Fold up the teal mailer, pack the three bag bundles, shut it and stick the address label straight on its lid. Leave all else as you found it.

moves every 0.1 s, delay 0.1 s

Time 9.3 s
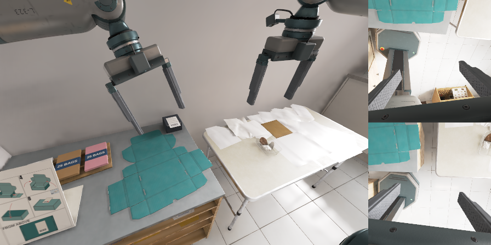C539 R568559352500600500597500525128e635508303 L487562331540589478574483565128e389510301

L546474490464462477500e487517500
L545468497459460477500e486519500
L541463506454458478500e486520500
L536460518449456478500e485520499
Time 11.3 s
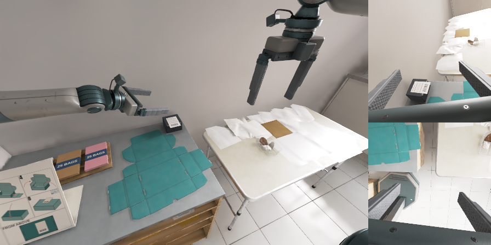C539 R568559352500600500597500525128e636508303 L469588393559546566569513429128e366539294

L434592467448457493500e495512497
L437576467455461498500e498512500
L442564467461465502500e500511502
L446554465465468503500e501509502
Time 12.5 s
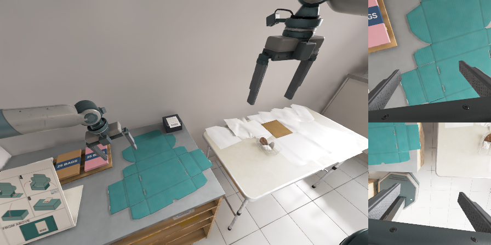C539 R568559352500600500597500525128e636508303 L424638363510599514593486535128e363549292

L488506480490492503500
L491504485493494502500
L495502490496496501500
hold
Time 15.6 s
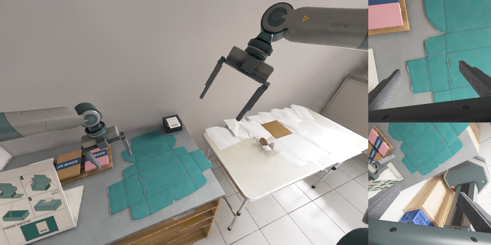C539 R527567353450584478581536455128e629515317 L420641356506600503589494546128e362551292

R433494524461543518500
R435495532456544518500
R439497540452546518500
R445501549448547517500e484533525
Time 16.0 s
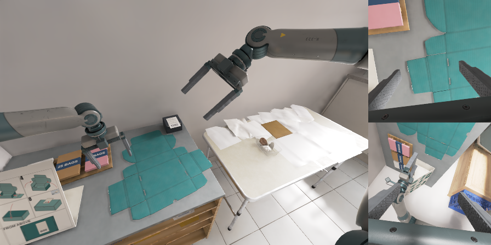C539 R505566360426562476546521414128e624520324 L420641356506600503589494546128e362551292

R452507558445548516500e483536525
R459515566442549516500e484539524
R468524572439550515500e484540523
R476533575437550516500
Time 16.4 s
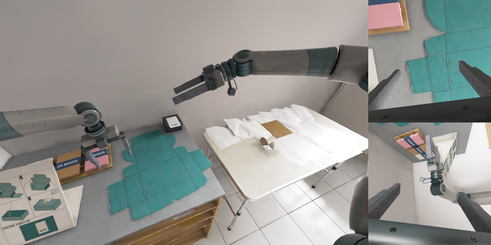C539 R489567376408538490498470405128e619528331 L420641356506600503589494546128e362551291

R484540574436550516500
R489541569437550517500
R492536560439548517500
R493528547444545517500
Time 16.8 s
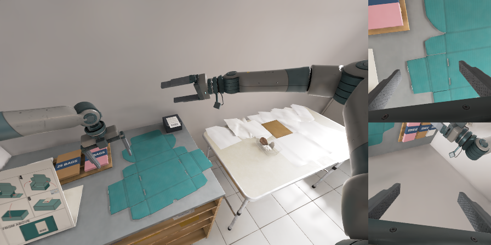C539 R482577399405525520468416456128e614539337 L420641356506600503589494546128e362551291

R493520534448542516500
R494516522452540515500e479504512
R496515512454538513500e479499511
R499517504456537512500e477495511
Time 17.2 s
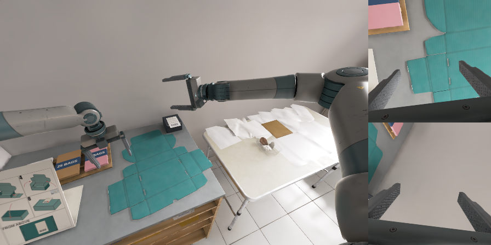C539 R480585412416529546480405524128e609544341 L420640356506600503589494546128e362550291

R502517497459536510500
R506519491461535507500
R510520488463535504500
R517526489464536501500
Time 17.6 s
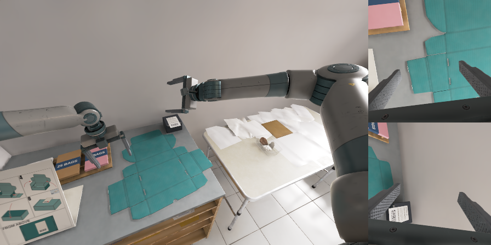C539 R480591413433545559509426567128e603542344 L420640356506600503589494546128e363550291

R524536494465537499500
R531546500466536496500e473501511
R535555505467534494500e472510512
R536560505468532494500
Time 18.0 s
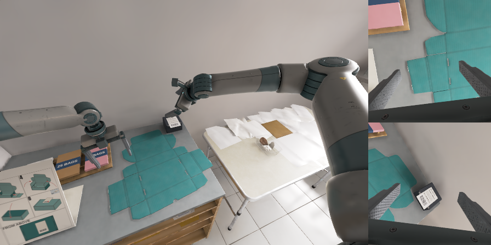C539 R486601412456567559540456580128e596539347 L420640356506600503589494546128e363551291

R535559501469530494500
R531555495470527494500
R527549489472525494500
R522543484474522495500
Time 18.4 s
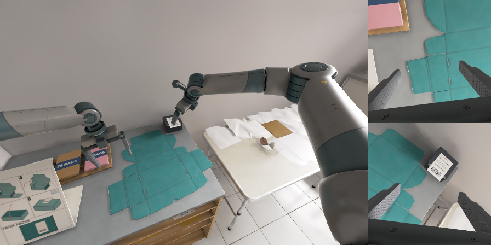C539 R497619413478587543564480574128e589544350 L420641356506600503589494546128e363550291

R518537481476520496500
R514532480478517496500
R511526480480515497500
R508522480482513497500
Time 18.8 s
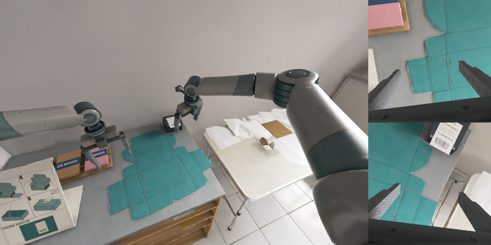C539 R504632408490597521579495561128e583549352 L420640356506600503589494546128e363550291

R506517482485511498500
R504513484487509499500
R502509487490507499500
R502506489492505499500
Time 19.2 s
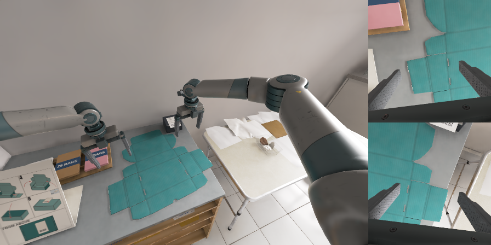C539 R506639403494600505586503551128e579554353 L420640356506600503589494546128e363550291

R501504492495503499500
R501502495497502500500
hold
hold
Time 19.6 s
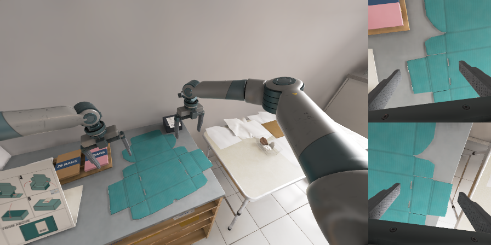C539 R506641400495600498588506546128e578555353 L420640356506600503589494546128e363550291

hold
hold
hold
R501498498
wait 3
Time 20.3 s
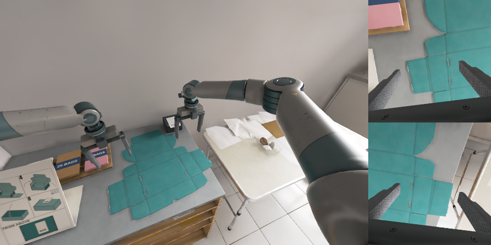C539 R506641400494600497589506546128e578555353 L420640356506600503589494546128e363550291

R490518498500500500484 L507519508500500500484
R479538499500500500467e471522504 L513539516500500500467e520523523
R473558500 L514558522e529534529
R475566504500500499484 L511566523500500501485
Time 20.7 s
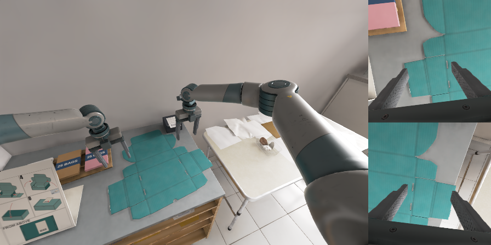C539 R502647400494600497589506546095e575558354 L422647359506600503589494546095e364553294

R481568507 L505568519
R487563508501500500500e465542497 L500564515
R493545505 L498546508
R497526503 L499526504501500500500
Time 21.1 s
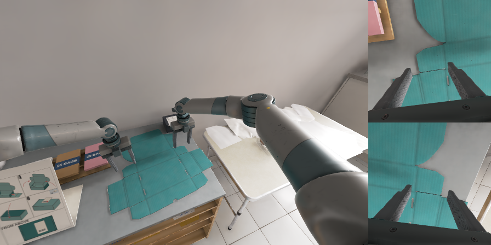C539 R496667402495600496589506546080e564570354 L424667365505600502589495546080e373564300

hold
hold
hold
R501499499
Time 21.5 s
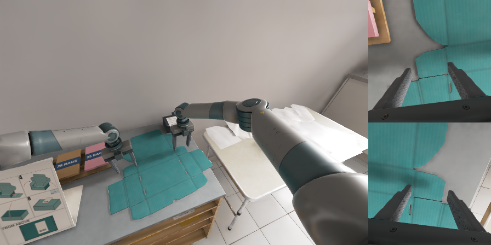C539 R496672403495600497589506546080e561574353 L424672366505600502589494546080e374569301

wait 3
L501499499
hold
hold
R500507498 L502507499
R500516497 L504515499
R500521496 L504521499
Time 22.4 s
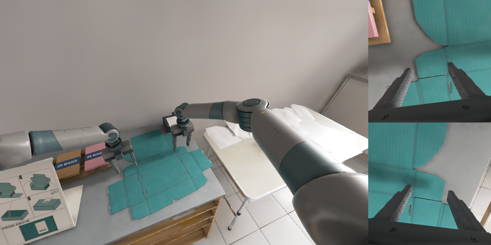C539 R496672403495600497589506546080e561574353 L424673366505600503589494546080e375569301

R499520497 L503520499
R499513498 L502514499
R500507498
hold
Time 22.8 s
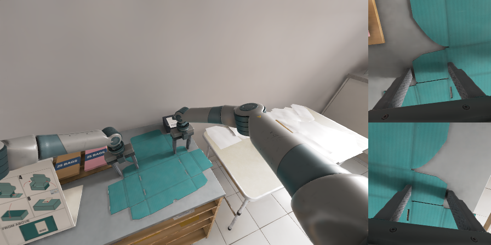C539 R496679402495600497589506546080e559579352 L425679366505600502589494546080e376573302

hold
R498501497 L504501500
R496499496 L506500501
R494499495 L507500502
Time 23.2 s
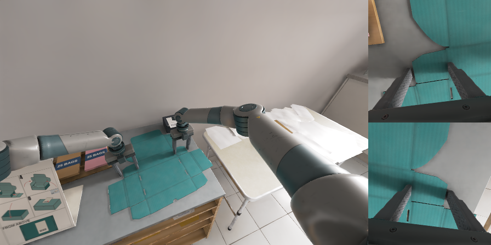C539 R496679403495600498589505546080e559579353 L425679366504600502589495546080e377574303

R493498495 L508498502
R495493496 L506494501
R496488497 L505488501
R495480496 L507481502
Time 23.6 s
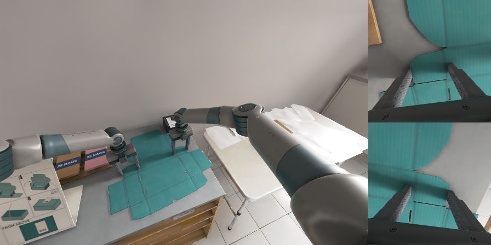C539 R494679402496600498589505546080e559579353 L426679366504600502589496546081e378574303

R493475494 L509475502e502487504
R489473493 L512472504
R490474493499500502469e498486502 L511472504501501498469
R507481502497500505500e511493500 L494481495503501495500
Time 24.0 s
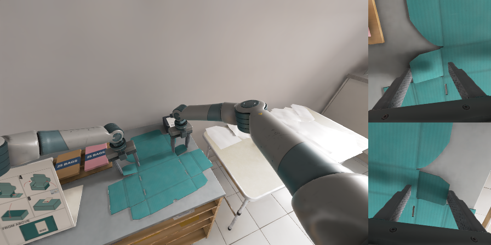C539 R494673401496600498589505546081e560575353 L427673367504600502589496546081e378570303

R521494510495499510463e523505497 L479492488505501490460
R527519513493499513500e523524494 L475517485507500486479
R523535511492500514500e515535492 L479533488507500485500
R510529504494500512500 L490528494506500488500
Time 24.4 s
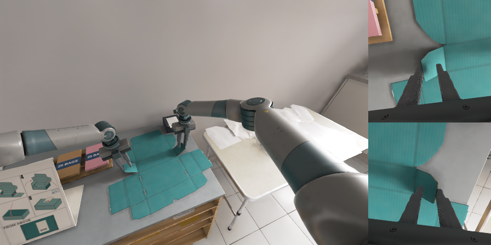C539 R498669404490599494588512546030e565574354 L422670365510599505588489545031e370569298

R498515496496500509500 L504515499505500492500
R491498492498500506500 L511498503504500494500
R490485492498500505500 L512486505503500495500
R487476492497500506500 L514476507503500494500
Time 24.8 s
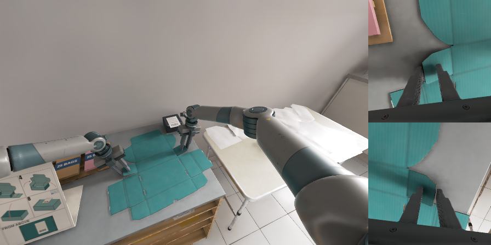C539 R499676404479597489586524545030e568581351 L421676364521597511586476544031e365575291

R481470489496500508500 L520470509504500492500
R473469485496500509500 L528469513505500491500
R468470482496500509500 L534470516505500491500e506497507
R461477478495500509500 L540476519505500491500e513499514
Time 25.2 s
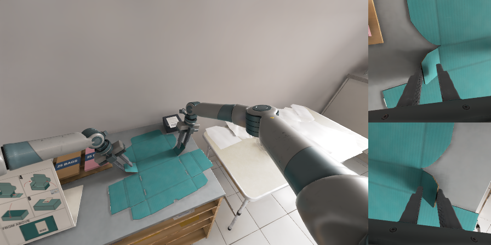C539 R494669402472595486584531544030e570579352 L426669366528595514584469544031e364573290

R458485477495500508500 L544484521504500492500
R461496478496500506500e481506500 L540495519503500494500
R466505481e480508499 L535506517
R471514483e479511498 L529515514
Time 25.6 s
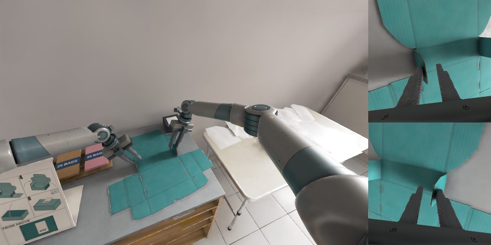C539 R482663395464591481581540542030e567579352 L439663373536592518581460542031e368573295

R474521485500500501500e476515498 L527521512
R479524488 L522525510
R484525490 L517525507
R490522493 L511522504
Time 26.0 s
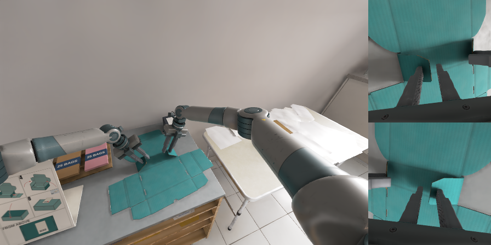C539 R473669391463591480581542542030e562582352 L447669377537591519581458542031e375578300

R494518495 L507518502
R497511496 L504511500
R499506497
hold
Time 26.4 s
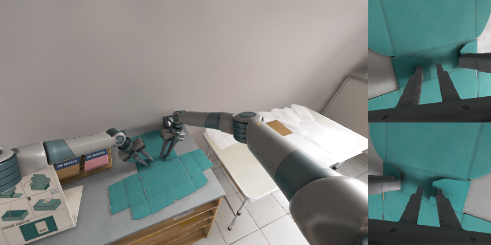C539 R471675390463591481581542542030e559586351 L450675379537591519581458542031e378582301

R500501498 L501501499
R505488501 L496488496
R513473505 L488473493
R526458512502500496500 L475457486498500504500e479470491
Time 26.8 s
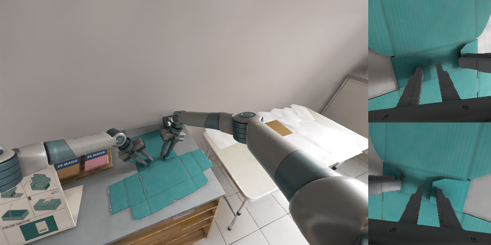C539 R471674390463591481581542542030e559586351 L450675379537591519581459542031e378582302

R538450516504500492506 L464450479496500508505e477458491
R550455517506500489500e524459507 L457455469495500510500
R560466514506500489507e531465504 L453466459494500511512
R567481509505500489500e538474499 L454481450494500511500
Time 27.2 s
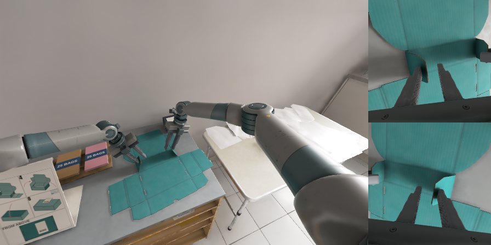C539 R480662394469594484583535543036e566576353 L441662373531593517583464543036e371570298

R570494501505500489506e543483495 L458494443493500511505
R569508493505500489500e542491493 L466508439493500511500
R567519485505500490506e542496491 L473519437494500510506
R564526481504500490500 L478527435494500510500
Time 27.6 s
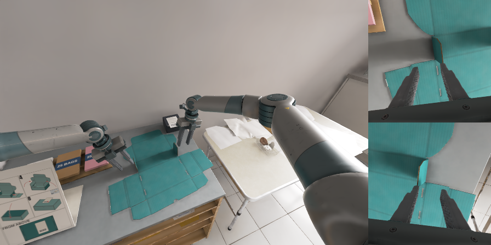C539 R501658396480597490586523545048e580569352 L427658358520597511586477545048e361563289

R562530479504500490504 L480530436494500510505
R558529479504500491500 L482530439494500510500
R552526480504500492500 L485527446495501509500
R537518486503500494500 L490518462
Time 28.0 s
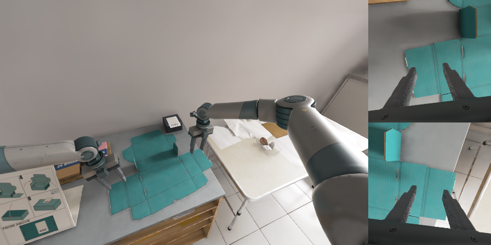C539 R521667390490599495588511546058e593569348 L420667338510599505588489546059e356564283

R521510491
L498503491499500501500
hold
hold
